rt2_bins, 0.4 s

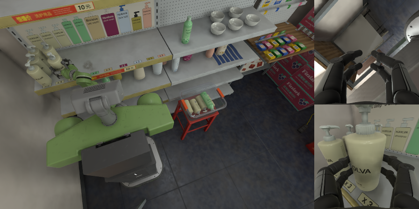R 572 257 1134, 79 59 -18, 60 -80 0, 65, tips 18 -41 146, 18 40 146, -18 41 146, -18 -40 146. L -67 235 452, -97 14 -19, 4 -71 -71, 20, tips 18 18 146, 18 -18 147, -18 -18 147, -18 18 147. Base. Camera -269 -109 1863, 45 -16 -88, -34 -94 0

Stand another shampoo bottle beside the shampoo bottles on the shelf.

0 149 144 120 128 128 126 154 128 128 128 128 128 128 128 128 128 128 128 128 128 128 128 128 128 128 216 128 128 128 128 128 128 128 128 128 128 128 128 128 128 128
